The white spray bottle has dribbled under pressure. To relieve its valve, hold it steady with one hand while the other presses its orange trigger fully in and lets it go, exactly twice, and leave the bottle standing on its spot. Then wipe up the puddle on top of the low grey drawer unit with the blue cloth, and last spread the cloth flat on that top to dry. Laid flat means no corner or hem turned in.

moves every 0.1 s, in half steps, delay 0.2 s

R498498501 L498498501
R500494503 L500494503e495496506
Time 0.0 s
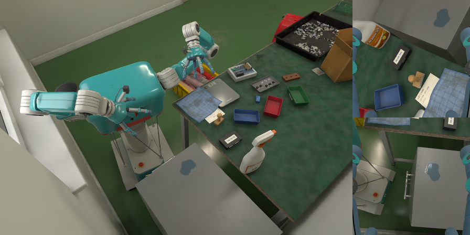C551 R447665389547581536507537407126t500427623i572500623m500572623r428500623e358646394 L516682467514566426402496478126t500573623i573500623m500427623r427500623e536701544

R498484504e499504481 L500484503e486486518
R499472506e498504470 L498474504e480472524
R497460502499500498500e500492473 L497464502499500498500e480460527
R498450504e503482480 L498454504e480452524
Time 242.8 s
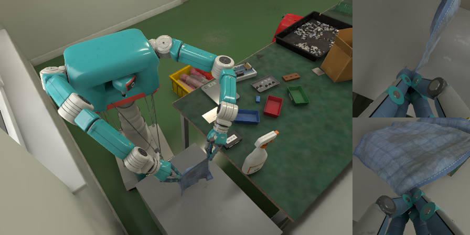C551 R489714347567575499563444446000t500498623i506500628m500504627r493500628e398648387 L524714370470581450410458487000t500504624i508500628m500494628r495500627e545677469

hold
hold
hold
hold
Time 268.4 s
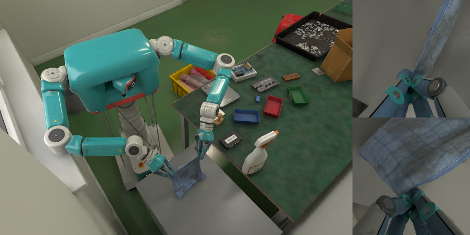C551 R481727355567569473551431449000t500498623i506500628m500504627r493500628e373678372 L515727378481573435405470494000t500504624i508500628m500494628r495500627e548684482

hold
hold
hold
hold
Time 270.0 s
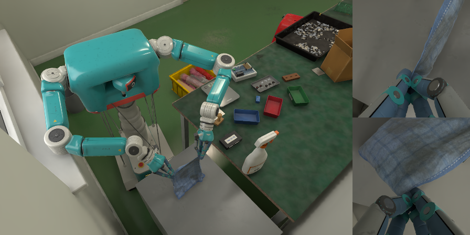C551 R481727355567569473551431449000t500498623i506500628m500504627r493500628e373678372 L515727378481573435405470494000t500504624i508500628m500494628r495500627e548684482

Re517442500
R500496503e515440504
Re520440508
Re525444511
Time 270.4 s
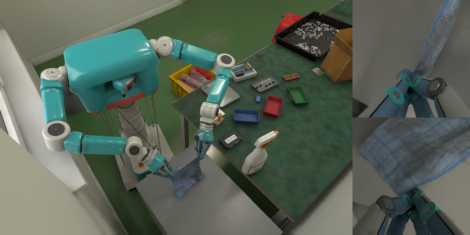C551 R480727355567569472550431449000t500498623i506500628m500504627r493500628e376667372 L515727378481573435405470494000t500504624i508500628m500494628r495500627e548683482

Re528448515
R498496501e527448517
Re527454520
R498496501e526464519
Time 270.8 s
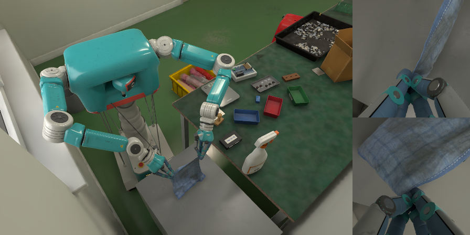C551 R481727355567569473551431449000t500498623i506500628m500504627r493500628e382655375 L515727378481573435405470494000t500504624i508500628m500494628r495500627e548683482

Re514478512
hold
hold
hold
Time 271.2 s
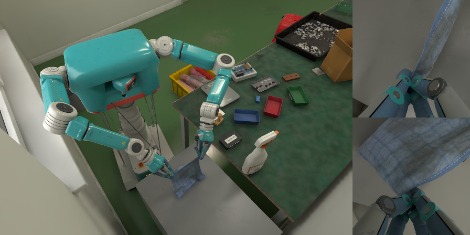C551 R480727355567569473551431448000t500498623i506500628m500504627r493500628e385649378 L515728378481573435405470494000t500504624i508500628m500494628r495500627e548684481

hold
hold
hold
hold
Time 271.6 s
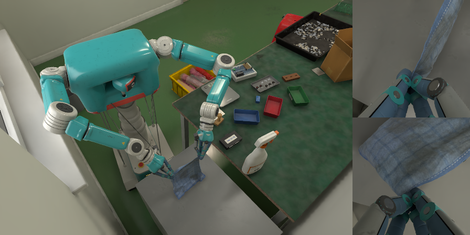C551 R480727355567569473551431449000t500498623i506500628m500504627r493500628e385649378 L515727378481573435405470494000t500504624i508500628m500494628r495500627e548684481

hold
hold
hold
hold
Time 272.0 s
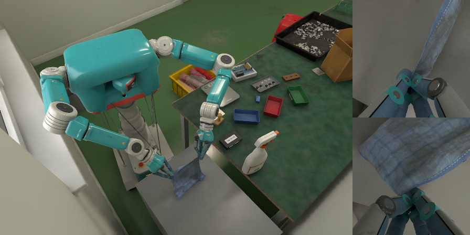C551 R480727355567569473551431448000t500498623i506500628m500504627r493500628e385649378 L515727378481573435405470494000t500504624i508500628m500494628r495500627e548684481

hold
hold
R500494500497502500500 L503492500502500499500
R502490499496504498500 L505488497503502498500
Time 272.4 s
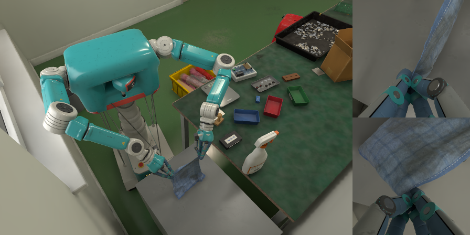C551 R480727355567569473551431448000t500498623i506500628m500504627r493500628e385649378 L515727378481573435405470494000t500504624i508500628m500494628r495500627e548684481

R503484498495508496500 L509482491505504497500
R504478495492512496500 L511476487507504495500
R507472493491514494500 L513470484508504494500
R509470491490514493500 L516468481510504493500
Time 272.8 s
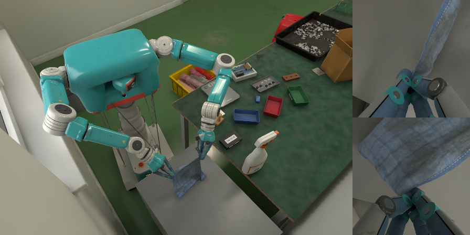C551 R481724354566567466546428449000t500498623i506500628m500504627r493500628e384651377 L517724376481576438404473495000t500504624i508500628m500494628r495500627e548681479

R512474489490514493500 L520470476511506492500
R515480487491514494500 L523476471511508492500
R519486482493514497500 L528484467509506491500
R524490478496514498500 L530490464509506491500
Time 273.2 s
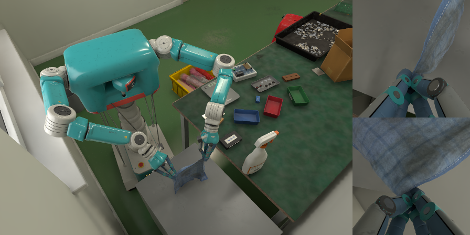C551 R484719351565560455537422449000t500498623i506500628m500504627r493500628e385653377 L521718371483582445402478498000t500504624i508500628m500494628r495500627e546677471

R527494476496512498500 L533494460510508490500
R525498473496512498500 L531494458509508491500
R526498471496512498500e535518522 L531496458509506491500
R527496473496512498500e540518525 L534496458509506491500
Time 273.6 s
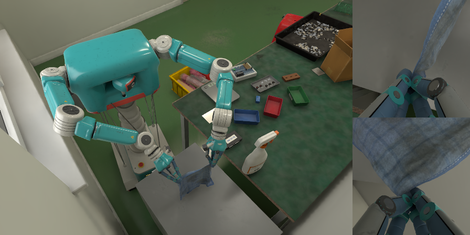C551 R490718345562558447531420448000t500498623i506500628m500504627r493500628e392656380 L528717362485587452401484502000t500504624i508500628m500494628r495500627e540675460

R524494478496510498500 L530496464510506493500
R518496480497508500500 L525496470508506494500
R512498486497506500500 L519498479504504495500
R510498493499504498500 L513496488502502496500
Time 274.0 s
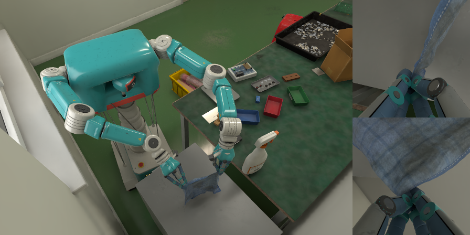C551 R495718339558556441526419448000t500498623i506500628m500504627r493500628e399660385 L534717353487590459401488506000t500503624i508500628m500494628r495500627e529673447

L507496495
hold
hold
hold
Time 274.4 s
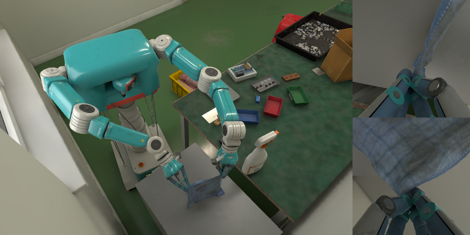C551 R496718338557556440524418448000t500498623i506500628m500504627r493500628e400662387 L536717352488591460401489507000t500503624i508500628m500494628r495500627e526672443

hold
hold
hold
hold
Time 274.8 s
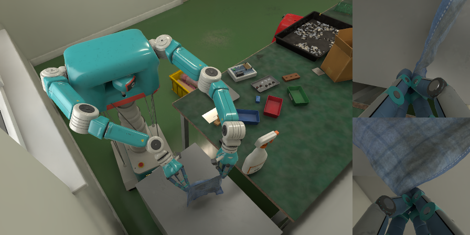C551 R496718338557556440524418448000t500498623i506500628m500504627r493500628e400662386 L536717352488591460401490507000t500503624i508500628m500494628r495500627e526672444

hold
hold
hold
hold
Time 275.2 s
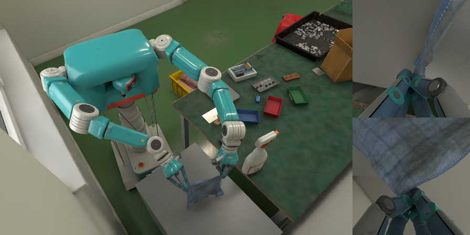C551 R496718338557556440524418448000t500498623i506500628m500504627r493500628e400662386 L536717352488591460401490507000t500503624i508500628m500494628r495500627e526672444

hold
hold
hold
hold
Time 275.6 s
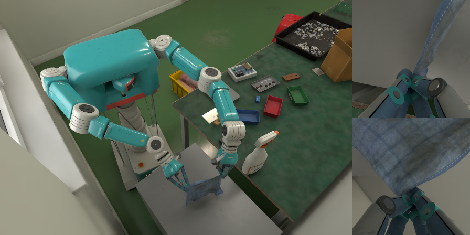C551 R496718338557556440524418448000t500498623i506500628m500504627r493500628e400662386 L536717352488591460401490507000t500503624i508500628m500494628r495500627e526672444

hold
hold
hold
hold
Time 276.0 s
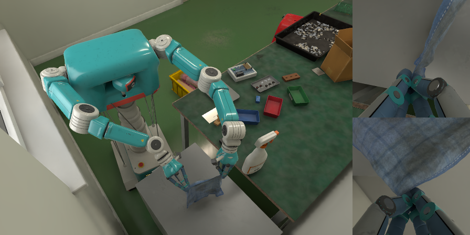C551 R496718338557556440524418448000t500498623i506500628m500504627r493500628e400662386 L536717352488591460401490507000t500503624i508500628m500494628r495500627e526672444

hold
hold
hold
hold
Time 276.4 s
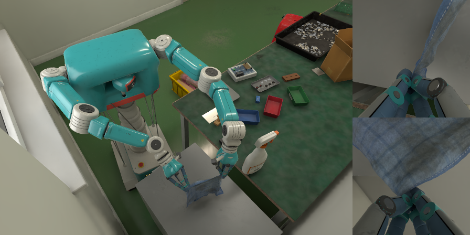C551 R496718338557556440524418448000t500498623i506500628m500504627r493500628e400662386 L536717352488591460401490507000t500503624i508500628m500494628r495500627e526672444

hold
hold
hold
hold
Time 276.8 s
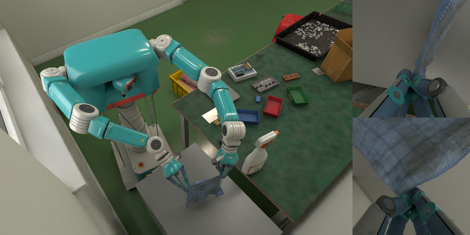C551 R496718338557556440524418448000t500498623i506500628m500504627r493500628e400662386 L536717352488591460401490507000t500503624i508500628m500494628r495500627e526672444

hold
hold
hold
hold
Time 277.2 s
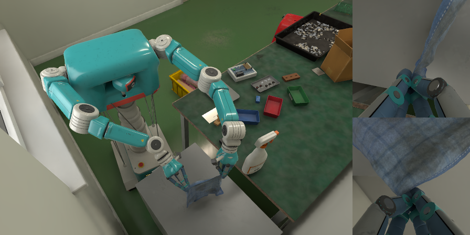C551 R496718338557556440524418448000t500498623i506500628m500504627r493500628e400662386 L536717352488591460401490507000t500503624i508500628m500494628r495500627e526672444

hold
hold
hold
hold
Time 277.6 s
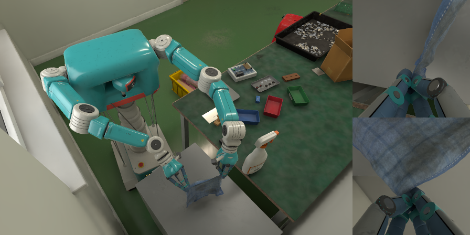C551 R496718338557556440524418448000t500498623i506500628m500504627r493500628e400662386 L536717352488591460401490507000t500503624i508500628m500494628r495500627e526672444

hold
hold
hold
hold
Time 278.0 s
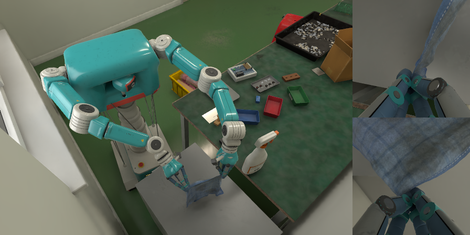C551 R496718338557556440524418448000t500498623i506500628m500504627r493500628e400662386 L536717352488591460401490507000t500503624i508500628m500494628r495500627e526672444

hold
hold
hold
hold
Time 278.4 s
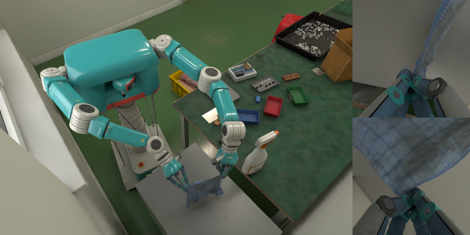C551 R496718338557556440524418448000t500498623i506500628m500504627r493500628e400662386 L536717352488591460401490507000t500503624i508500628m500494628r495500627e526672444

hold
hold
hold
hold
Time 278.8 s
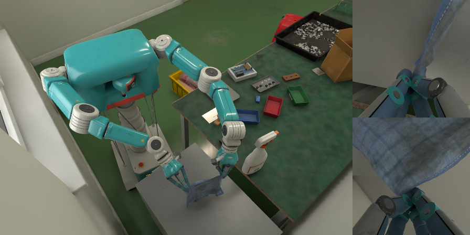C551 R496718338557556440524418448000t500498623i506500628m500504627r493500628e400662386 L536717352488591460401490507000t500503624i508500628m500494628r495500627e526672444

hold
hold
hold
hold
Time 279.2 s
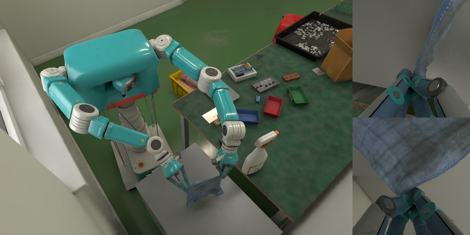C551 R496718338557556440524418448000t500498623i506500628m500504627r493500628e400662386 L536717352488591460401490507000t500503624i508500628m500494628r495500627e526672444

hold
hold
hold
hold
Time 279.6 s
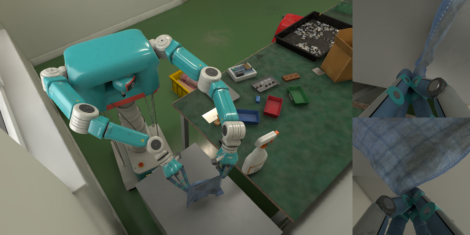C551 R496718338557556440524418448000t500498623i506500628m500504627r493500628e400662386 L536717352488591460401490507000t500503624i508500628m500494628r495500627e526672444

hold
hold
hold
hold
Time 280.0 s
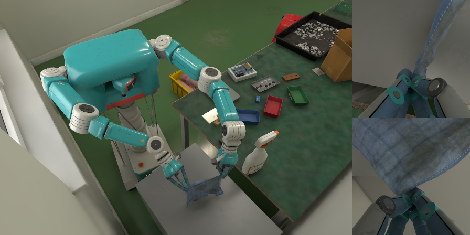C551 R496718338557556440524418448000t500498623i506500628m500504627r493500628e400662386 L536717352488591460401490507000t500503624i508500628m500494628r495500627e526672444

hold
hold
hold
hold
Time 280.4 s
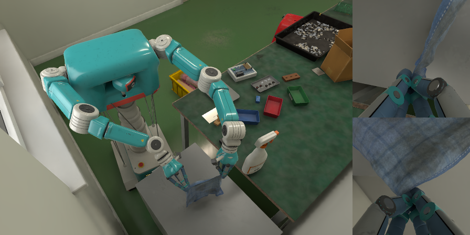C551 R496718338557556440524418448000t500498623i506500628m500504627r493500628e400662386 L536717352488591460401490507000t500503624i508500628m500494628r495500627e526672444

hold
hold
hold
hold
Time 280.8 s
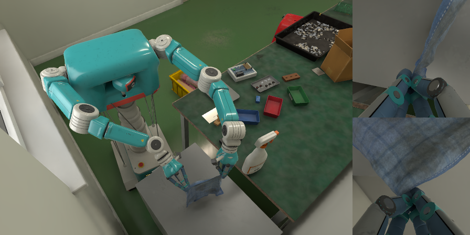C551 R496718338557556440524418448000t500498623i506500628m500504627r493500628e400662386 L536717352488591460401490507000t500503624i508500628m500494628r495500627e526672444

hold
hold
hold
hold
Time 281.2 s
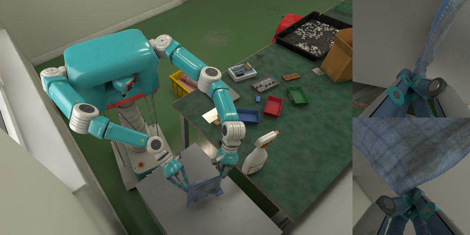C551 R496718338557556440524418448000t500498623i506500628m500504627r493500628e400662386 L536717352488591460401490507000t500503624i508500628m500494628r495500627e526672444

hold
hold
hold
Re511486509
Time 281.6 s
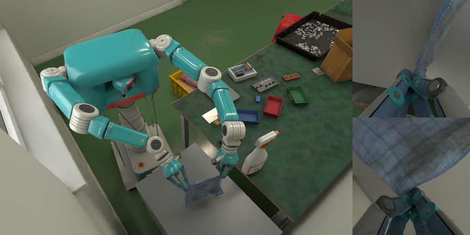C551 R496718338557556440524418448000t500498623i506500628m500504627r493500628e400662386 L536717352488591460401490507000t500503624i508500628m500494628r495500627e526672444

Re516476516
R498496501498502501500e514480517
R498498501e508490511
Re505494507
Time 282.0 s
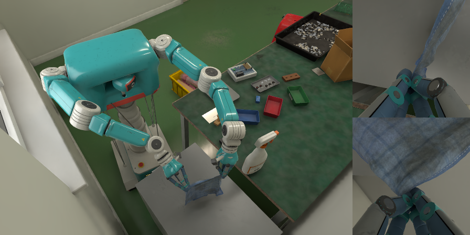C551 R496718338557555439524418448000t500498623i506500628m500504627r493500628e403658389 L536717352488591460401490507000t500503624i508500628m500494628r495500627e526672444

hold
hold
hold
hold
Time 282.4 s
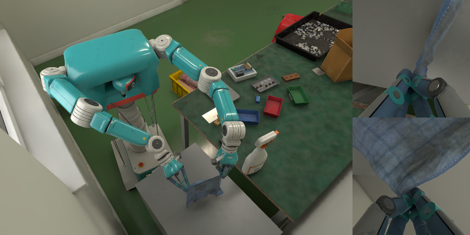C551 R496718338557555439524418448000t500498623i506500628m500504627r493500628e403658390 L536717352488591460401490507000t500503624i508500628m500494628r495500627e526672444

hold
hold
hold
R497500502 L500500503
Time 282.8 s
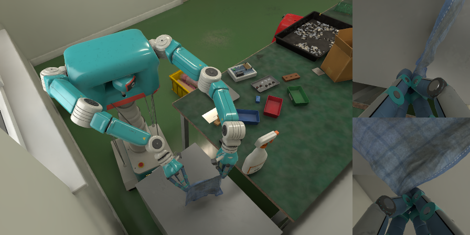C551 R496718338557555439524418448000t500498623i506500628m500504627r493500628e403658390 L536717352488591460401490507000t500503624i508500628m500494628r495500627e526672444

R494506502 L495506503
R491512504 L492516506
R488516504 L490524507
R483518507501500502500 L484528509497500500500
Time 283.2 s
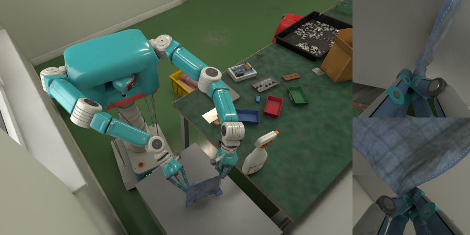C551 R495720338557556439524418448000t500498623i506500628m500504627r493500628e403658389 L535720352488591460401490507000t500503624i508500628m500494628r495500627e527673444

R477520509 L478526511
R473518510502500503500 L473524514496500498500
R469516512502498503500 L469518515496500498500
R468512513502498503500 L468514518496500498500
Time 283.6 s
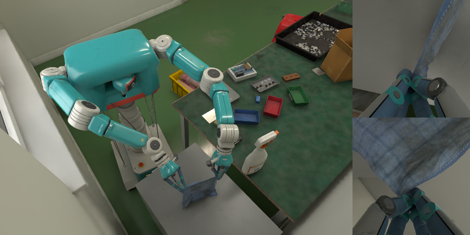C551 R491725340556557440526419447000t500498623i506500628m500504627r493500628e400658387 L530726354489590458401491507000t500503624i508500628m500494628r495500627e530677448

R467512516503500505500 L467512516496500498500
R467512516503500505500e485488489 L467514516496500498500
R469512515502500503500e483488490 L467514516494500499500
R469514515502500503500e486492490 L468514518494500499500
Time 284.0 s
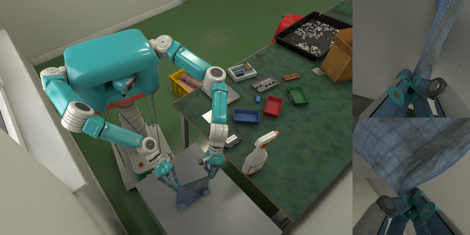C551 R484729343554560442528421445000t500498623i506500628m500504627r493500628e396656384 L524730357490589456401493507000t500503624i508500628m500494628r495500627e534679453

R470518516503500505500 L471514521494500499500
R474518519503500505500 L472516523
R475518520503500505500 L473516521496500498500
R474518519503500505500 L475518520493500497500
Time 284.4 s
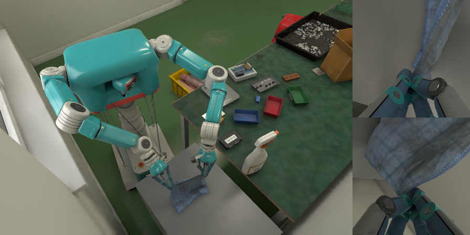C551 R478733346553563443531423444000t500498623i506500628m500504627r493500628e393655382 L517734361491588453400494507000t500503624i508500628m500494628r495500627e536682457

R474520519503498505500 L475518520
R478518518503498505500 L478514518496500498500
R480512514502500503500 L482512516496500498500
R485508510 L487508512
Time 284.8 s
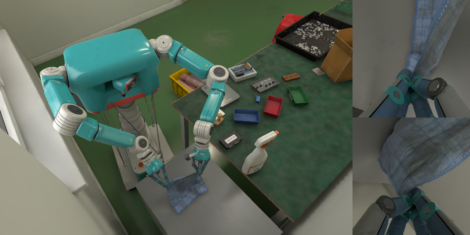C551 R473738350551566445534426442000t500498623i506500628m500504627r493500628e391655380 L512739364493586449400496507000t500503624i508500628m500494628r495500627e538684460

R490504507501500502500 L491504509497502500500
R495502503
L498498504
hold
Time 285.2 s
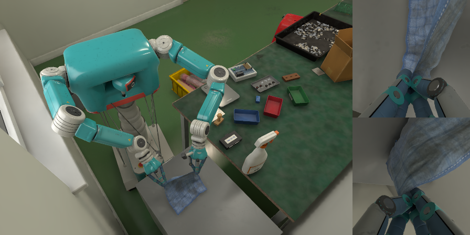C551 R471740351550567446535427441000t500498623i506500628m500504627r493500628e390656379 L510740366493585448400497508000t500503624i508500628m500494628r495500627e539685461

hold
R500496503
hold
hold
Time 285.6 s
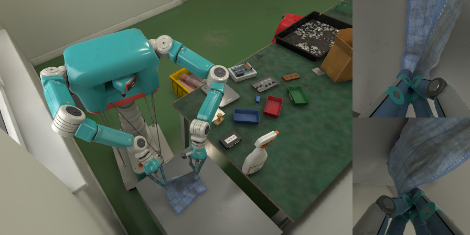C551 R471740352550567446535427441000t500498623i506500628m500504627r493500628e390656379 L510741366493585448400497508000t500503624i508500628m500494628r495500627e539685461

hold
hold
hold
hold
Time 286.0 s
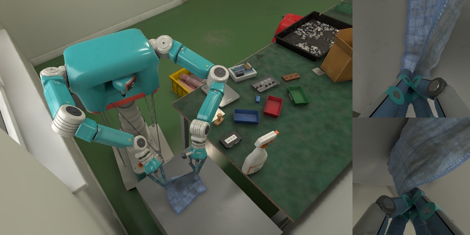C551 R471740352550567446535427441000t500498623i506500628m500504627r493500628e390656379 L510741366493585448400497508000t500503624i508500628m500494628r495500627e539685461

hold
hold
hold
hold
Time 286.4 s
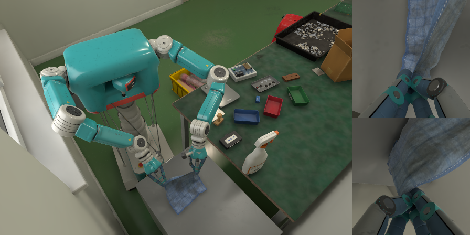C551 R471740352550567446535427441000t500498623i506500628m500504627r493500628e390656379 L510741366493585448400497508000t500503624i508500628m500494628r495500627e539685461

hold
hold
hold
hold
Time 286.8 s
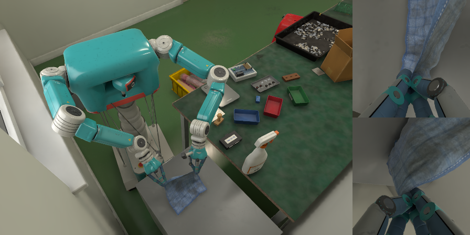C551 R471740352550568446535427441000t500498623i506500628m500504627r493500628e390656379 L510740366493585448400497508000t500503624i508500628m500494628r495500627e539685461

hold
hold
hold
hold
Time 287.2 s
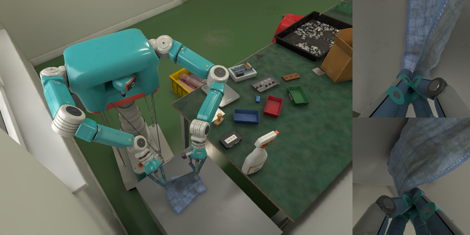C551 R471740352550567446535427441000t500498623i506500628m500504627r493500628e390656379 L510741366493585448400497508000t500503624i508500628m500494628r495500627e539685461

hold
hold
hold
hold
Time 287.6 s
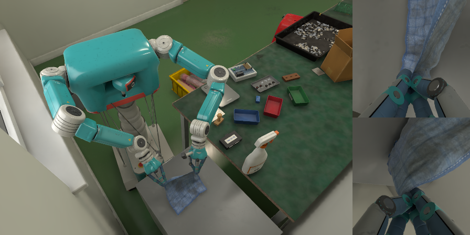C551 R471740352550568446535427441000t500498623i506500628m500504627r493500628e390656379 L510741366493585448400497508000t500503624i508500628m500494628r495500627e539685461

hold
hold
hold
hold
